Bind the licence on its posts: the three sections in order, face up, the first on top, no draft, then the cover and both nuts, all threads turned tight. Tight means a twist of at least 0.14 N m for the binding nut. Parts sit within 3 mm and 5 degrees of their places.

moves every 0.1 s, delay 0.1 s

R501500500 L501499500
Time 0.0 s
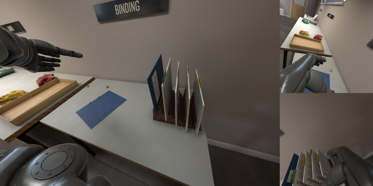C538 R562527283445546569581510558096t515488623i521606624m504606625r487607622l472604602e620554205 L435517332532548582594495467096t515512623i521394624m504394625r487393622l472396602e378524256 E540531

R500498500 L501497499
R500493499e499493497 L500493499e498495502
R499485498e497486494 L499487498e496487503
R500479498501500500500e496479490 L499481498e495478503
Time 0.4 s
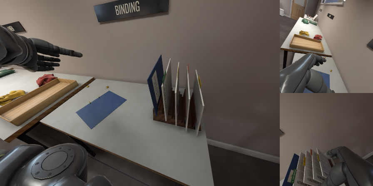C538 R563527284445546569581510558096t515488623i521606624m504606625r487607622l472604602e620553205 L435517333532548582594494466096t515512623i521394624m504394625r487393622l472396602e378524258 E540531

R499475498e495477491 L499476498501500500500e496473502
R501472499e495474493 L500471499e497470503
R501472500e494473494 L501471500e497469503
R501476501e495475493 L502475501e497470502
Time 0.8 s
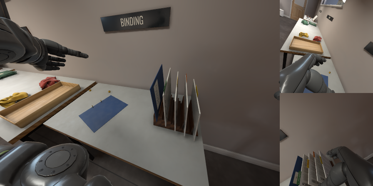C536 R567527289445546570581510558096t515488623i521606624m504606625r487607622l472604602e623555207 L440517338532547582594495466096t515512623i521394624m504394625r487393622l472396602e381525265 E540531

R501478501e495477493 L502478501e497472501
R502479500e496479493 L501479501e497473501
R502478500e496478494 L501477500e497473502
R502477500e496477494 L501476500e498472502
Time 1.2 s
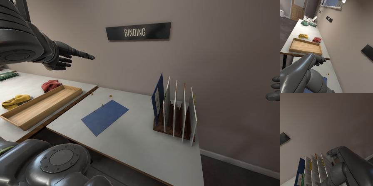C534 R570528292445546570581510558096t515488623i521606624m504606625r487607622l472604602e624555207 L443519342533547582594495466096t515512623i521394624m504394625r487393622l472396602e383522269 E540531

R502478501e496477494 L502478501e498472502
R502478501e496477495 L502477501e498472502
R502478501e496477495 L502477501e499472502
R502478501e497477496 L502476501e499473501
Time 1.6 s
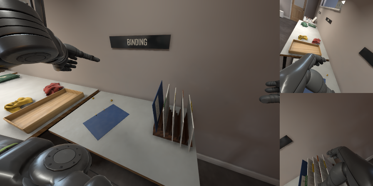C533 R573530295445546570581510558096t515488623i521606624m504606625r487607622l472604602e625556208 L446520345533547582594495466096t515512623i521394624m504394625r487393622l472396602e385522273 E540531

R502478501e497477496 L502477501e499473501
R502478501e497477497 L502477501499500500500e499473502
R502477501e497476497 L502477501e499473502
R502478501e498476497 L502476502e500474502
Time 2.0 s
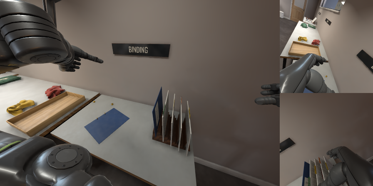C532 R575531298445546570581510557096t515488623i521606624m504606625r487607622l472604602e626557209 L448521348533547582594494466096t515512623i521394624m504394625r487393622l472396602e387521276 E540531

R502479501499500500500e498478498 L502478502e499476502
R502480501e498478498 L502479501e499477503
R502481501e499480497 L502481501e499477503
R502485501e499483496 L502485501e499480503
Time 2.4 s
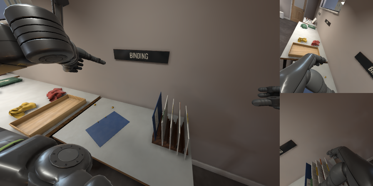C531 R577532300445546570581510557096t515488623i521606624m504606625r487607622l472604602e627558210 L449522349533547582594494466096t515512623i521394624m504394625r487393622l472396602e388521278 E540531

R501492501e500490497 L502491501e499488502
Le500496502
hold
hold
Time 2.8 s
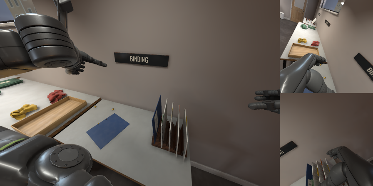C531 R577534300445546570581510557096t515488623i521606624m504606625r487607622l472604602e627559209 L450524350533548582594494466096t515512623i521394624m504394625r487393622l472396602e388521279 E540531

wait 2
R502499500
B500502506
B499507516
B499513529
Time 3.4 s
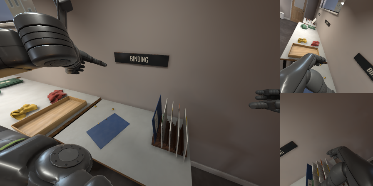C531 R577534300445546570581510557096t515488623i521606624m504606625r487607622l472604602e626559211 L450523350533547582594494466096t515512623i521394624m504394625r487393622l472396602e387521279 E540531

B498519541
B498524553
B497528562
B496531569
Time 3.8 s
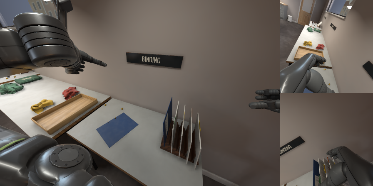C531 R577534300445546570581510557096t515488623i521606624m504606625r487607622l472604602e625559214 L450523350532547582594495466096t515512623i521394624m504394625r487393622l472396602e385521278 E540531

B495533574
B495534579
B495535580
B495534578
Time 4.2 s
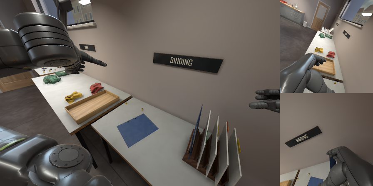C531 R577534300445546570581510557096t515488623i521606624m504606625r487607622l472604602e626559213 L450523350533548582594494466096t515512623i521394624m504394625r487393622l472396602e385521277 E540531

B495534576
B496530569
B497528563
B497524555
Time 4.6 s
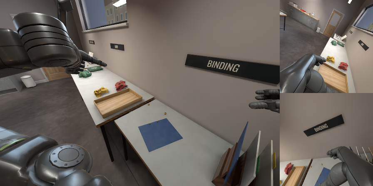C531 R577534300445547569581510557096t515488623i521606624m504606625r487607622l472604602e627559212 L450523350533548582594494466096t515512623i521394624m504394625r487393622l472396602e386521277 E540531

B498519543
B499514532
B499508518
hold
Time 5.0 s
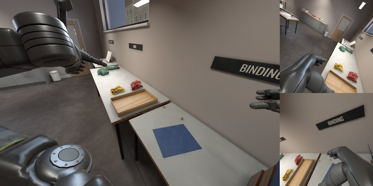C531 R577533300445547570581510557096t515488623i521606624m504606625r487607622l472604602e628559209 L450523350533547582594494466096t515512623i521394624m504394625r487393622l472396602e389521278 E540531

hold
hold
hold
hold
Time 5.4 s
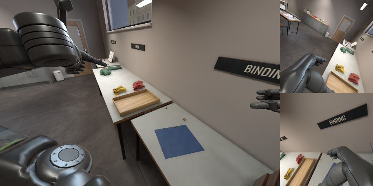C531 R577534300445546570581510557096t515488623i521606624m504606625r487607622l472604602e627559209 L450523350533547582594495466096t515512623i521394624m504394625r487393622l472396602e388521280 E540531

hold
hold
hold
hold
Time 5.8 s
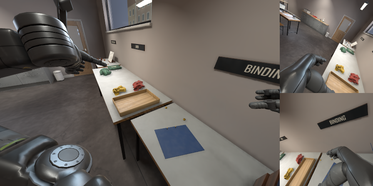C531 R577534300445546570581510557096t515488623i521606624m504606625r487607622l472604602e627559209 L450523350533547582594494466096t515512623i521394624m504394625r487393622l472396602e388521279 E540531

E496501
E478508
E447518
E412530
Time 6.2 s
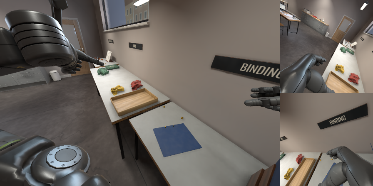C532 R571533306440546565577510563096t515488623i521606624m504606625r487607622l472604602e628558219 L441523346526547584596494473096t515512623i521394624m504394625r487393622l472396602e385521271 E536532

E383540
E367546
E368546
E386539
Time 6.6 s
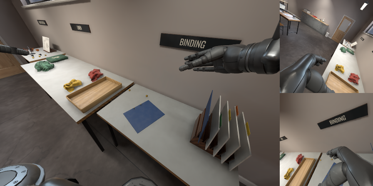C543 R524529333416546528536510593096t515488623i521606624m504606625r487607622l472604602e616554285 L391519304482547586597494524096t515512623i521394624m504394625r487393622l472396602e378517211 E506542

E418528
hold
hold
hold
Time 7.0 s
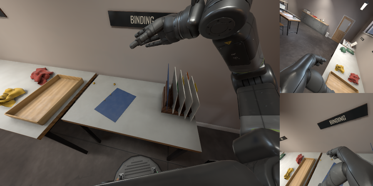C548 R495527337411546503509510599096t515488623i521606624m504606625r487607622l472604602e596552316 L375517272459547578587494549096t515512623i521394624m504394625r487393622l472396602e388515179 E490548

hold
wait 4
Ri501500500r500494501l500499500
Ri502500500m501500500r500467498l502482507
Rm502500500r502438474l505451500
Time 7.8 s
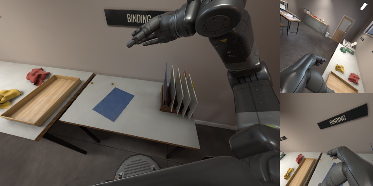C548 R494527337411546503508510599096t515488623i522605624m504606625r487603622l472603603e596552316 L374517271458547578586494550096t515512623i521394624m504394625r487393622l472396602e389515178 E490548

Ri502500500m502500500r502444453l507437475
Rr503468451l505454452
Rr502492471l503482460
Rr500499490l501500479
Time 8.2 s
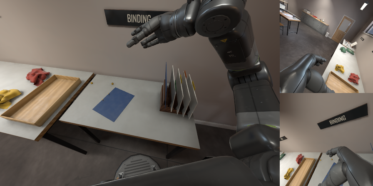C548 R494527337411546503508510599096t515488623i524605624m506606625r490540575l479537572e596552316 L374517271458547578586494550096t515512623i521394624m504394625r487393622l472396602e389515178 E490548

Rl501500496
R503499504498502501500t500505501i500492501m500495500r500501496l500501497
R507497510495505503500t500510501i500486501m500489500
R513494518491510505500t500511501i500486501m500488500l500501498
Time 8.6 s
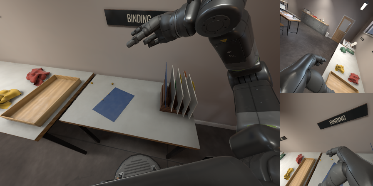C548 R495527337411546503510512599096t515490624i524601625m506604625r490540568l479538561e596552316 L374517271458547578586494550096t515512623i521394624m504394625r487393622l472396602e389515178 E490548

R518491527487516507500t500513500i500489500m500488500r500500499
R523489532483520509500t500512500i500489500m500488500
R527489534481522511500t500513500i500489500m500488500
R529491533481522513500t500514500i500489500m500488500
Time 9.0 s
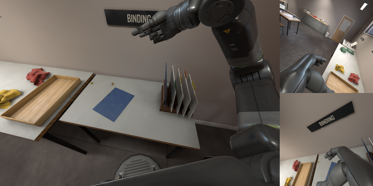C548 R502523348409538515528532591065t515506624i524584626m506588625r490540566l479539560e597550316 L374517271458547578586494550096t515512623i521394624m504394625r487393622l472396602e389515178 E490548

R531492532481523513500t500512500i500488500m500488500
R532494530481523513500t500510500i500488500m500488500
R533495528481523514500t500509500i500488500m500488500
R533497526482523514500t500509500i500494500m500490500
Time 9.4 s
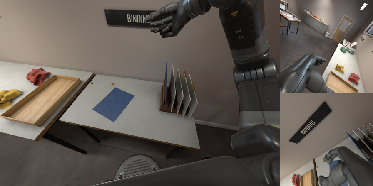C548 R514520360410528534544559567037t515520624i524570626m506573625r490540566l479539560e598548315 L374517271458547578586494550096t515512623i521394624m504394625r487393622l472396602e389515178 E490548

R533499524482523515500t500508500i500496500m500495500
R533501523482523515500t500503500m500497500
R533503521482523515500t500499500
R533505519482523515500t500504499i499497499m500496499r500500499l500500499
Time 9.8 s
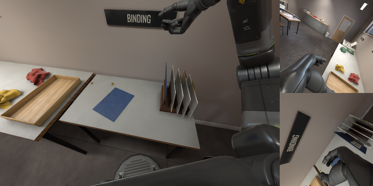C548 R527520370419522555546581535023t515527624i524564626m506566625r490540566l479539560e599547314 L374517271458547578586494550096t515512623i521394624m504394625r487393622l472396602e389515178 E490548

R533507517482523515500t500501500i500500499m500499500r500500499l501500500e508495494
R532509515482522515500t500504499i500499499m500498499e511495492
R532510514483522516500t500500501i500502500m500501500r500500501l500500501
R531513512483522516500e509499493
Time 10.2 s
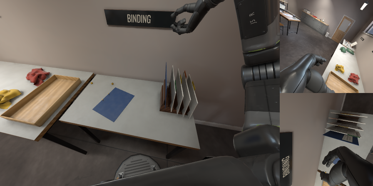C548 R540523377434522572533594501019t515529624i524563625m506563625r490540566l479539559e602547312 L374518271458547577586494550096t515512623i521394624m504394625r487393622l472396602e389515178 E490548

R530516511482522515500e511497491
R529516509482523515500
R528517507483522516500
R526521506483522516500r500500499
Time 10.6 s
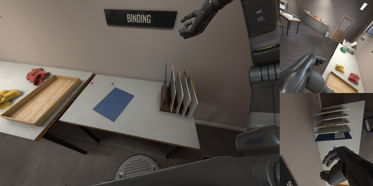C548 R553529381453529583508596472020t515529625i523565625m506564625r490540567l478539560e606546309 L374517271458547578586494550096t515512623i521394624m504394625r487393622l472396602e389515178 E490548

R525523506483522516500t500500499
R523525505482522516500
R522526504482522516500
R521528502482522516500
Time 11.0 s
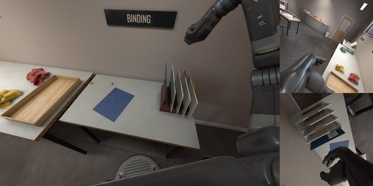C548 R563539383471541587476585452020t515529624i523565625m506564625r490540566l478539560e608550307 L374517271458547577586494550096t515512623i521394624m504394625r487393622l472396602e389515178 E490548

R519529501483522516500
R517531500483522516500
R515532499482522516500
R513534499482522516500
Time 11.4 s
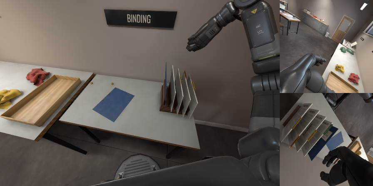C548 R571551383486556582444564447020t515529624i523565625m506564625r490540566l478539560e611555304 L374517271458547578586494550096t515512623i521394624m504394625r487393622l472396602e388515178 E490548

R512535498482522516500
R511536497482522516500
R509536495482521516500
R508537495482521516500
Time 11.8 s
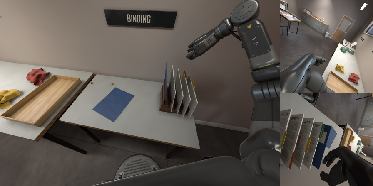C548 R576566382494573568418536455020t515529624i523565625m506564625r490540566l478539560e615560300 L374517271458547578586494550096t515512623i521394624m504394625r487393622l472396602e388515178 E490548

R507538494482522516500
R506538493482522516500
R505539492483522516500
R505538491483522515500
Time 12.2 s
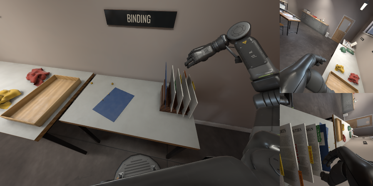C548 R579581378494586550403508476020t515529624i523565625m506564625r490540566l478539560e619566294 L374517271458547578586494550096t515512623i521394624m504394625r487393622l472396602e388515178 E490548

R505536491484521514500
R504530492486517512500
R502523494490513509500
R501514497494508505500
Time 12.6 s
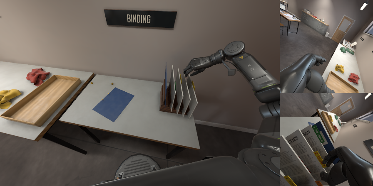C548 R581595374489594534401487503020t515529624i523565625m506564625r490540566l478539560e622569287 L374517271458547578586494550096t515512623i521394624m504394625r487393622l472396602e388515178 E490548

R500507499497504502500
hold
hold
R499499501500500500500
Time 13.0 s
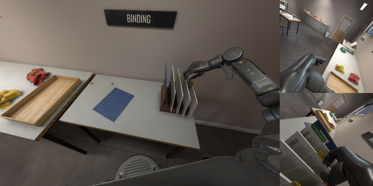C548 R581598373488594531402485509020t515529624i523565625m506564625r490540566l478539560e623569286 L374517271458547578586494550096t515512623i521394624m504394625r487393622l472396602e388515178 E490548

R499500501
R500507501
R501517502
R502524502
R502526502
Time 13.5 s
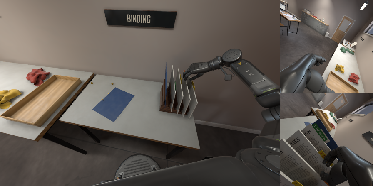C548 R581602373488594531402484509020t515529624i523565625m506564625r490540566l478539560e623571286 L374517271458547578586494550096t515512623i521394624m504394625r487393622l472396602e388515178 E490548

R502524501
R502522500
R502519500
R502517500
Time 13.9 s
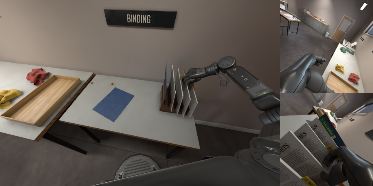C548 R582611373488594531402484509020t515529624i523565625m506564625r490540566l478539560e623573285 L374517271458547577586494550096t515512623i521394624m504394625r487393622l472396602e388515178 E490548

R501510501
hold
hold
hold
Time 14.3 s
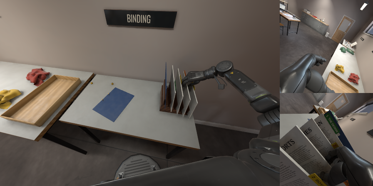C548 R583615373488594531402484509020t515529624i523565625m506564625r490540566l478539560e622574285 L374517271458547578586494550096t515512623i521394624m504394625r487393622l472396602e388515178 E490548

hold
hold
R499499501
R499499502
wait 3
R499499500500500498500t500504500i500496500m500496500
R499499500499501495500
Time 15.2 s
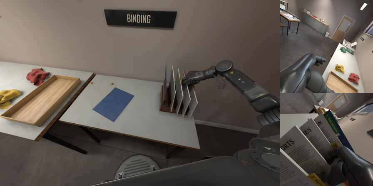C548 R583615374488594531402485509020t515529624i523565625m506564625r490540566l478539560e622574285 L374517271458547578586494550096t515512623i521394624m504394625r487393622l472396602e388515178 E490548

R498499501499502491500m500496500
R498500501498503489500t500503500i500496500m500496500
R498500501498503488500t500503500i500496500m500496500
R498500500498504489500t500503500m500496500
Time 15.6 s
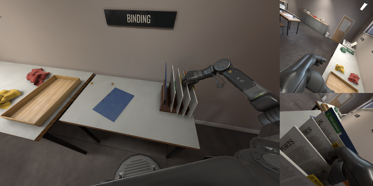C548 R583615374500596529401496512011t515533624i523560625m506559625r490540566l478539560e622572286 L374517271458547578586494550096t515512623i521394624m504394625r487393622l472396602e388515178 E490548

R498499500499503491500t500503500i500496500m500496500
R499500500499502494500t500503500i500496500m500495500
Rt500503500i500496500m500495500
R499500501500500499500t499500500i500495500m501500500
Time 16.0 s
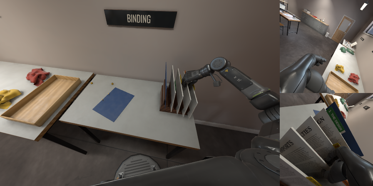C548 R583615373512595527402507516003t515536624i523555625m506554626r490540566l478539560e622571287 L374517271458547577586494550096t515512623i521394624m504394625r487393622l472396602e388515178 E490548

Rt500507498i500498499m500497498l500500499
Rt502522491i498491496m499490494r500500498l500500498
Rt505536482i496485492m498483490r500500497l501500497
Rt505538479i495482491m498481489r500500497
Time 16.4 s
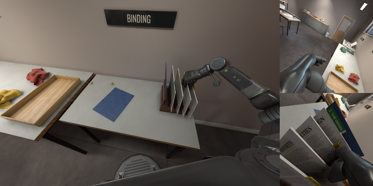C548 R583615373512595528402508516000t515538624i524553625m506553625r490540565l478539559e622572287 L374517271458547577586494550096t515512623i521394624m504394625r487393622l472396602e388515178 E490548

Rr500500498l502499496
Rt505536479
Ri492482491
hold
